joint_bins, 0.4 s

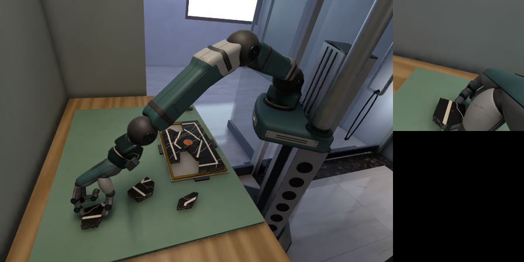R joints -50 61 67 7 42, 537 611 34, -14 45 -88, 95 30 0, 25, tips 15 18 124, 15 74 125, 6 43 70. Torso joints 629. Base. Camera 261 866 515, 13 -82 -56, -97 -23 11

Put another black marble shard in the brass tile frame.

127 136 101 162 84 27 128 128 128 128 128 128 128 128 126 128 128 128 128
